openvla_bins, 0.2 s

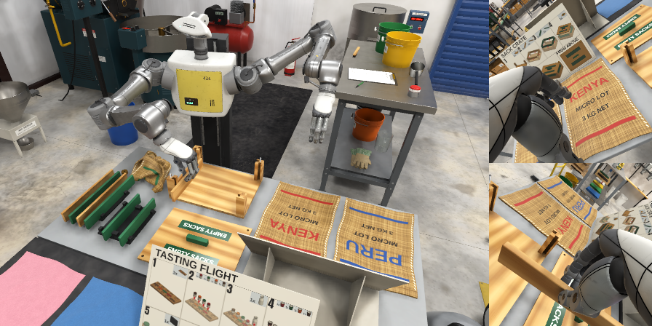R -203 38 1150, 0 81 59, 95 18 -25, 5, tips 17 40 134, 24 62 135, 6 61 135, -12 60 131. L 274 -124 1254, -3 80 60, 27 -57 78, 104, tips 9 10 133, 25 -112 135, 6 -113 135, -11 -113 131. Base. Camera 918, 2 -80 -60

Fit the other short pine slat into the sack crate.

156 122 136 128 127 127 0 128 128 128 128 128 128 128 128 128 128 128 128 128 128 128 128 128 128 255 128 128 128 128 128 128 128 128 128 128 128 128 128 128 128
